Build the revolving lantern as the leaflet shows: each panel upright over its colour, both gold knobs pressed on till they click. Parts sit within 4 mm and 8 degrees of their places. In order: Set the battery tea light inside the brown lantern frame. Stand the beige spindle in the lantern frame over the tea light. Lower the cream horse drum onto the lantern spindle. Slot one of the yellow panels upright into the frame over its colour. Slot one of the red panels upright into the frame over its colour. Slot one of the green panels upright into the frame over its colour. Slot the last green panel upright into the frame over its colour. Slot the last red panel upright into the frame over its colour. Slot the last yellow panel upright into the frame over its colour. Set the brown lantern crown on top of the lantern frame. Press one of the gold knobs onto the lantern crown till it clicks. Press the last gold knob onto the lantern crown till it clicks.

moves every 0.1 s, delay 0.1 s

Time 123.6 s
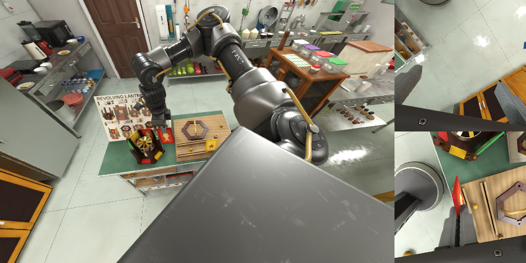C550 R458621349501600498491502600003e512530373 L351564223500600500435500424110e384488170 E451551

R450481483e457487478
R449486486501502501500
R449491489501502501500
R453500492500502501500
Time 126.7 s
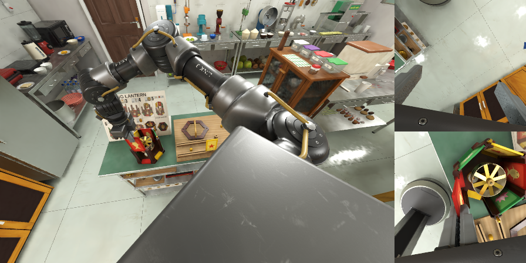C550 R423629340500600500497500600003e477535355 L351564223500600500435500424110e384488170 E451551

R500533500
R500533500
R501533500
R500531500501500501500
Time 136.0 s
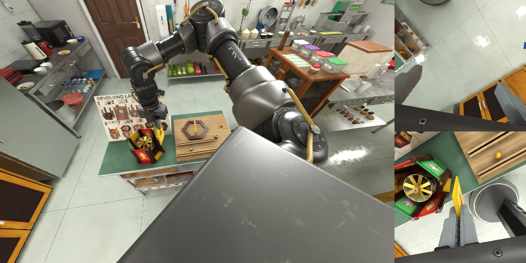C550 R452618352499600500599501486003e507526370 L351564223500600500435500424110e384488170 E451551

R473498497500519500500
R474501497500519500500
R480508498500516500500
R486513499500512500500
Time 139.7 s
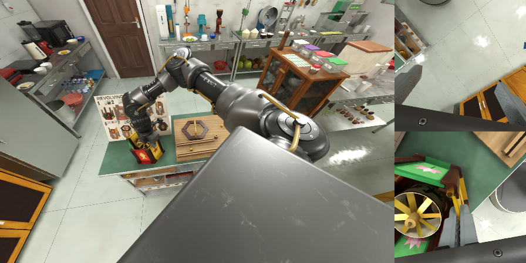C550 R438656350500600500588500452003e488554364 L351564223500600500435500424110e384488170 E451551

hold
hold
R500498500
R500491500
R501482500
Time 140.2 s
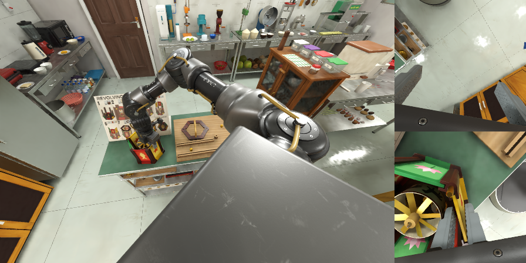C550 R438656349500600500588500452016e488554364 L351564223500600500435500424110e384488170 E451551

R501468501500498500500
R502456502500496500522e507466503
R505448505500494500500
R511447509500492499500
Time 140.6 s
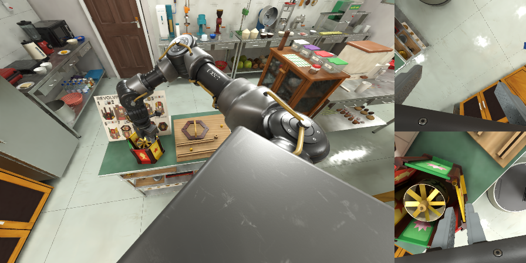C550 R439641350500600500590500456016e490545365 L351564223500600500435500424110e384488169 E451551

R519454517500492499500
R527465525499492500500
R535484532499492500500
R540498537500491500500e541495514
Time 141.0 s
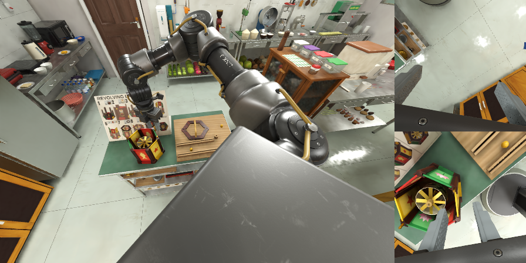C550 R448624358500600500594500466038e501532369 L351564223500600500435500424110e384488170 E451551

R541512538500491499500e539503513
R539519536500492500500e537510512
R538525535500492500500e533513510
R537527533500492500500e530515508
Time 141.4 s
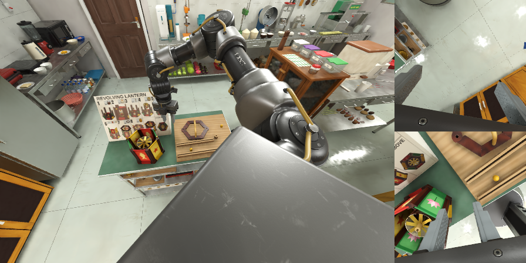C550 R464629373500600500598500478038e517533375 L351564223500600500435500424110e384488169 E451551

R536530533500491500500e529518507
R535532532501491500500e527525506
R535534532501491500500e527527505
R534535530500492500500
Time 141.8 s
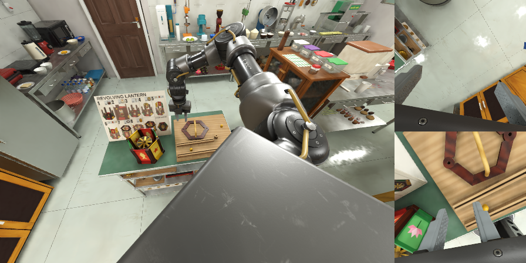C550 R479642387500600500600500491038e529540378 L351564223500600500435500424110e384488170 E451551

R532536529500492500500e518526502
R529535527501492500500e514525501
R525532522501493500500
R518528517500494500500
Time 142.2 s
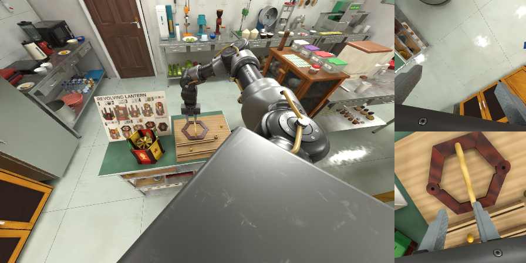C550 R491657399501600500600499503038e537551379 L351564223500600500435500424110e383488169 E451551

R511520511500496501500
R506514506
R503506502501499500500
R500502500
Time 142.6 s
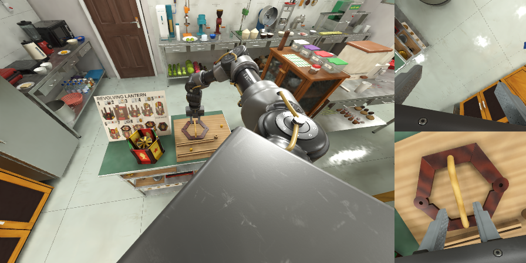C550 R496665403500600499600500508038e538557378 L351564223500600500435500424110e384488169 E451551

hold
hold
R499506500
R499513501
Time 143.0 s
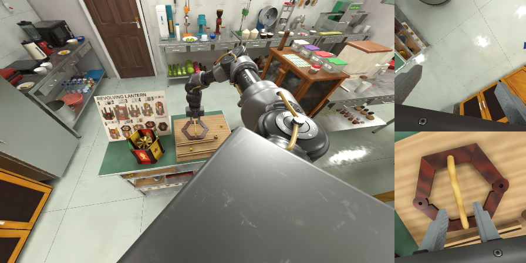C550 R496665403500600500600500508038e537557379 L351564223500600500435500424110e384488170 E451551

R500520500
R499523500
R500519500
R500512500
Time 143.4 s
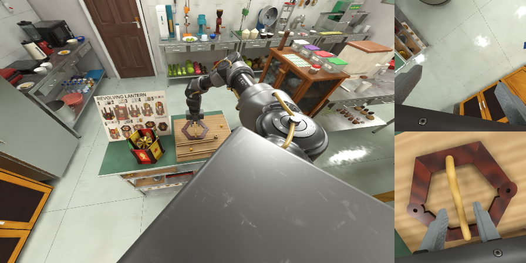C550 R495673403500600500600500508038e535562378 L351564223500600500435500424110e384488169 E451551

hold
hold
R500500500
R500500500500501500462
hold
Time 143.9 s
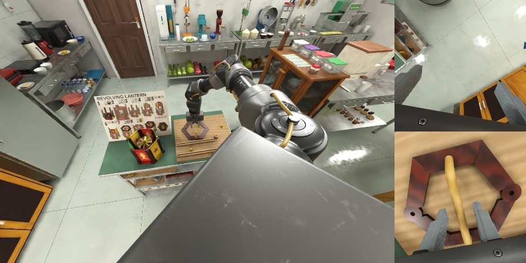C550 R495675403500600500600500508038e534564378 L351564223500600500435500424110e383488170 E451551

hold
hold
hold
hold
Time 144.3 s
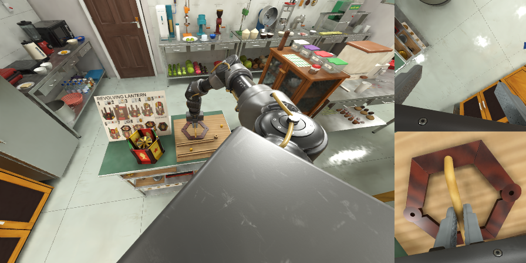C550 R495676403500600500600500507011e534564378 L351564223500600500435500424110e384488170 E451551

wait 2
R500492500
R499483500
R495469499
R490458498
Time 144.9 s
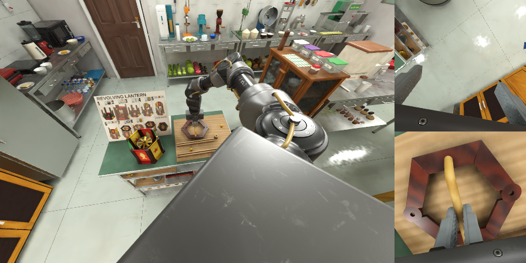C550 R495671403500600500600500507011e535562378 L351564223500600500435500424110e384488169 E451551

R483451497e498470503
R476451495e492471500
R472452493e488474500
R470454492499501500500e486475499
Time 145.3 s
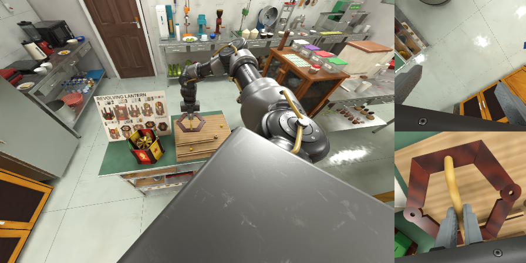C550 R487651401500600500600500507011e535551379 L351564223500600500435500424110e383488170 E451551

R468455491e480474497
R468457488
R468457487
R466457486500501500500
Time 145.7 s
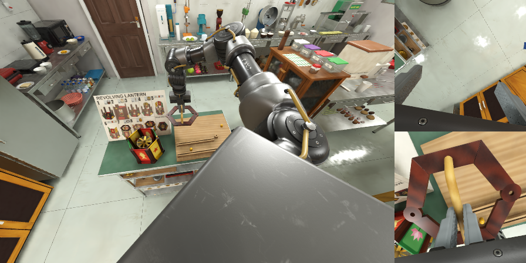C550 R474632397500600500600500506011e528540378 L351563223500600500435500424110e384488170 E451551

R466460484
R465460482e471473490
R464461481e469470487
R464463479e469472485
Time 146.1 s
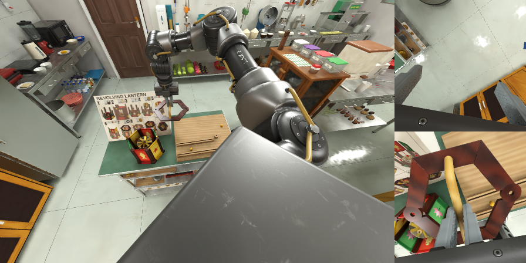C550 R460616390500600500600500505011e518531374 L351564223500600500435500424110e384489170 E451551

R464465477500501500500e468471481
R463467475e468472479
R462471473e467479479
R462476470e466480476
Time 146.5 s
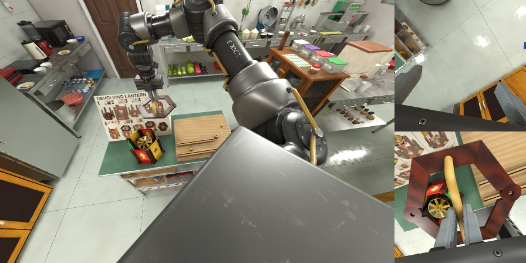C550 R445602381500600500600500504011e505519367 L351564223500600500435500424110e384488170 E451551

R461486468e466487476
R463497466e466497479
R468515468500501500500e470510486
R474530472
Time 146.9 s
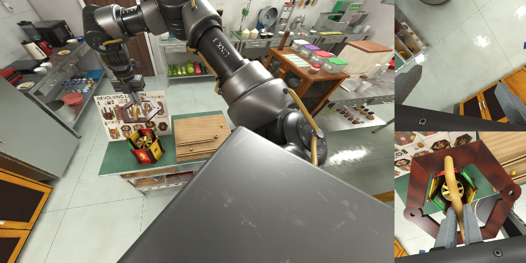C550 R430598367500600500600500504011e491514358 L351564223500600500435500424110e384488170 E451551

R482544479
R489549486
R495549492
R498546495
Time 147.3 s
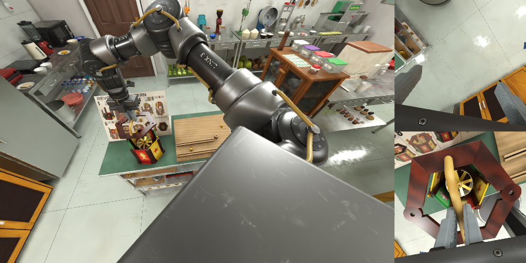C550 R423616359501600500600499503011e482524355 L351564223500600500435500424110e384489170 E451551

R500537498
R500529498
R500518499
R500511500500501500500
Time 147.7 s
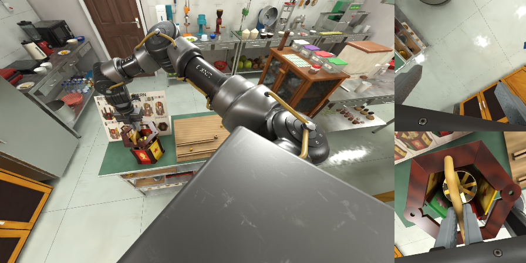C550 R422631358500600500600500503011e479535356 L351564223500600500435500424110e384488169 E451551

hold
R501501500
hold
hold
hold
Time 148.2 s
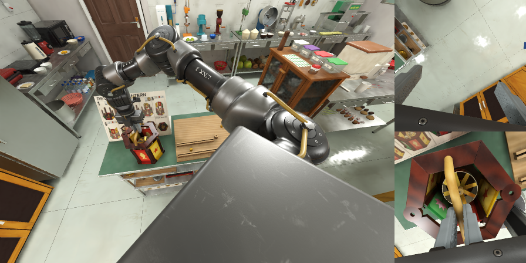C550 R422633358500600500600500502011e478538356 L351564223500600500435500424110e384489170 E451551

hold
R500500501
R501502501
R501504501
R501505500
R500505500
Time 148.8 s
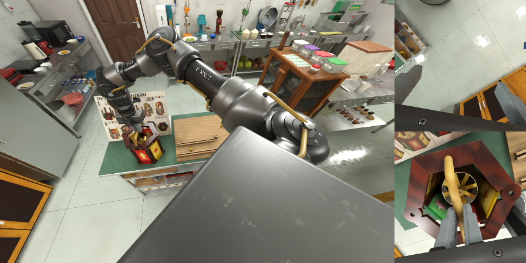C550 R422634359500600500600500502011e478538356 L351564223500600500435500424110e384489170 E451551

R500505500
R500505500
R501506499
R501506499
